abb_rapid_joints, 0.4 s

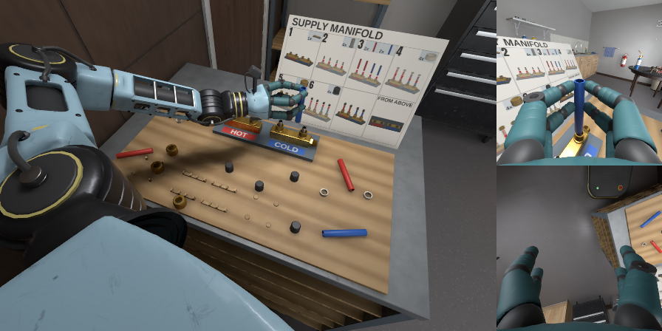R joints 149 54 -128 92 -59 102 120, 447 -320 360, 0 0 -100, 0 100 0, 112, tips 19 -66 131, 19 66 131, -19 66 131, -19 -66 131. L joints 93 85 -124 106 -123 -32 -65, 549 301 188, 81 -58 0, -58 -81 7, 10, tips 19 13 130, 19 -13 130, -19 -13 131, -19 13 131. Torso joints 729. Base. Head 44 53. Camera 107 52 561, 44 42 -80, 69 -72 0
T_ROB_R: MoveAbsJ [149.0,54.0,-128.2,91.6,-58.6,102.3,119.7], vmax, fine, tool0;
T_ROB_R: g_MoveTo 111.7;
T_ROB_R: Set_thumb [18.6,-65.9,131.1];
T_ROB_R: Set_index [18.6,65.8,131.2];
T_ROB_R: Set_middle [-18.6,65.8,131.2];
T_ROB_R: Set_ring [-18.6,-65.8,131.2];
T_ROB_L: MoveAbsJ [93.2,85.3,-124.3,106.1,-123.3,-32.1,-65.3], vmax, fine, tool0;
T_ROB_L: g_MoveTo 9.7;
T_ROB_L: Set_thumb [18.6,13.3,130.2];
T_ROB_L: Set_index [18.6,-12.6,130.3];
T_ROB_L: Set_middle [-18.6,-12.9,130.6];
T_ROB_L: Set_ring [-18.6,13.0,130.7];
Set_torso [729.4];
Set_base [0.0,0.0,0.0];
Set_head [43.7,52.8];

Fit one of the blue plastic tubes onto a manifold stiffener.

T_ROB_R: MoveAbsJ [149.1,54.0,-128.2,91.6,-58.6,102.4,119.7], vmax, fine, tool0;
T_ROB_R: Set_thumb [18.6,-65.8,131.2];
T_ROB_R: Set_index [18.6,65.7,131.2];
T_ROB_R: Set_middle [-18.6,65.7,131.2];
T_ROB_R: Set_ring [-18.6,-65.7,131.2];
T_ROB_L: MoveAbsJ [88.6,79.5,-120.9,101.7,-124.5,-34.6,-67.4], vmax, fine, tool0;
T_ROB_L: g_MoveTo 0.0;
T_ROB_L: Set_thumb [18.6,2.1,126.0];
T_ROB_L: Set_index [18.6,5.2,121.3];
T_ROB_L: Set_middle [-18.6,5.4,121.4];
T_ROB_L: Set_ring [-18.6,-6.2,121.4];
Set_base [-0.1,0.0,0.0];
